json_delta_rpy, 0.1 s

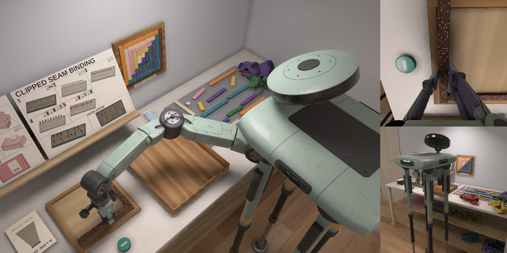R 404 603 65, 0 -1 -100, 100 8 0, 21. Base. Camera -213 710 1203, 52 -42 -74, -61 -79 2

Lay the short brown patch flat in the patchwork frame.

{"arm": {"position": {"x": 0.0, "y": 0.6, "z": -1.4}, "rotation": {"roll": 0.1, "pitch": -0.1, "yaw": 0.1}, "grip": 0.09}}
